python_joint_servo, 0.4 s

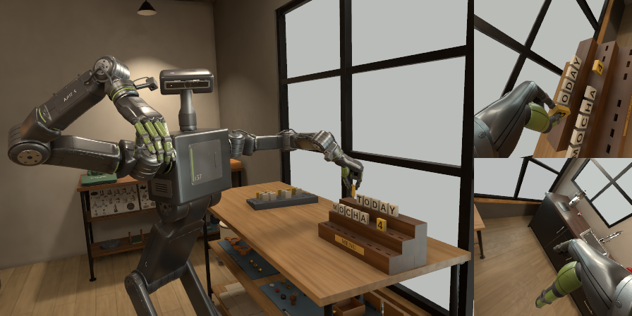R joints 44 109 1 118 111 -88 27, 303 -386 466, 0 0 -100, 100 0 0, 96, tips 15 -12 123, 21 106 124, 4 106 125, -13 107 122, -28 104 102. L joints 74 76 -71 114 47 -85 56, 469 437 228, -5 24 -97, -92 -40 -5, 1, tips 16 -34 124, 16 -55 126, 7 -45 62, -10 -43 56, -22 -42 51. Torso joints 453. Base. Camera 937 -874 566, -62 77 -15, 79 62 -6
right.servo_j([0.765, 1.905, 0.026, 2.065, 1.933, -1.542, 0.472])
right.gripper.move(0.096)
right.move_thumb(0.015, -0.012, 0.123)
right.move_index(0.021, 0.106, 0.124)
right.move_middle(0.004, 0.106, 0.125)
right.move_ring(-0.013, 0.107, 0.122)
right.move_little(-0.028, 0.104, 0.102)
left.servo_j([1.290, 1.333, -1.233, 1.996, 0.825, -1.487, 0.984])
left.gripper.move(0.001)
left.move_thumb(0.016, -0.034, 0.124)
left.move_index(0.016, -0.055, 0.126)
left.move_middle(0.007, -0.045, 0.062)
left.move_ring(-0.010, -0.043, 0.056)
left.move_little(-0.022, -0.042, 0.051)
torso.move(0.453)
base.move(0.000, 0.000, 0.000)

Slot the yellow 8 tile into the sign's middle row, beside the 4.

right.servo_j([0.768, 1.903, 0.024, 2.065, 1.932, -1.544, 0.473])
left.servo_j([1.374, 0.866, -1.303, 1.587, 0.698, -1.738, 1.217])
left.gripper.move(0.000)
left.move_thumb(0.018, -0.048, 0.119)
left.move_index(0.019, -0.041, 0.120)
left.move_little(-0.021, -0.042, 0.051)
